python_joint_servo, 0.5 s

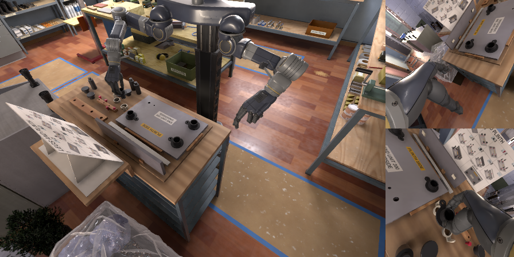R joints 84 97 -95 114 85 -46 15, 444 -289 975, 0 0 -100, 94 33 0, 31, tips 14 23 124, 22 68 125, 6 70 125, -10 42 56, -22 42 51. L joints 81 81 -58 80 99 -91 -39, 449 440 1069, 0 0 -100, -79 62 0, 96, tips 15 12 123, 23 -106 124, 6 -106 125, -10 -40 66, -22 -39 60. Torso joints 566. Base. Camera 1001 509 1605, -57 -34 -75, -48 88 -4
right.servo_j([1.461, 1.686, -1.664, 1.995, 1.485, -0.806, 0.256])
right.gripper.move(0.031)
right.move_thumb(0.014, 0.023, 0.124)
right.move_index(0.022, 0.068, 0.125)
right.move_middle(0.006, 0.070, 0.125)
right.move_ring(-0.010, 0.042, 0.056)
right.move_little(-0.022, 0.042, 0.051)
left.servo_j([1.420, 1.407, -1.020, 1.400, 1.732, -1.592, -0.684])
left.gripper.move(0.096)
left.move_thumb(0.015, 0.012, 0.123)
left.move_index(0.023, -0.106, 0.124)
left.move_middle(0.006, -0.106, 0.125)
left.move_ring(-0.010, -0.040, 0.066)
left.move_little(-0.022, -0.039, 0.060)
torso.move(0.566)
base.move(0.000, 0.000, 0.000)

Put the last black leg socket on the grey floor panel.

right.servo_j([1.343, 1.658, -1.684, 2.126, 1.488, -0.788, 0.168])
right.gripper.move(0.016)
right.move_thumb(0.020, 0.066, 0.105)
right.move_index(0.021, 0.044, 0.116)
right.move_middle(0.005, 0.048, 0.115)
right.move_ring(-0.010, 0.042, 0.057)
right.move_little(-0.021, 0.042, 0.051)
left.move_little(-0.021, -0.039, 0.059)
